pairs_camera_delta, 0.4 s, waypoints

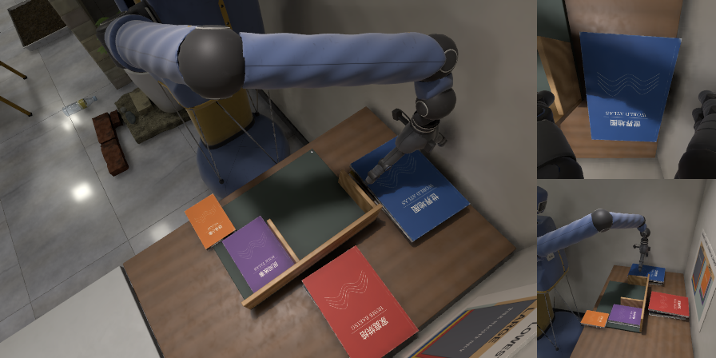R 383 -51 940, 11 43 90, 86 -49 13, 152, tips 0 -118 157, 15 118 160, -15 118 160. Base. Camera 992, -10 -43 -90

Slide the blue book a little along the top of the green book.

position x=+21 y=+42 z=+52 rotation rx=+0.0 ry=+0.0 rz=-0.1 thumb thumb_x=+0 thumb_y=+0 thumb_z=+0 index index_x=+0 index_y=+0 index_z=+0 middle middle_x=+0 middle_y=+0 middle_z=+0 | base forward=+0 left=+0 turn_left=+0.0
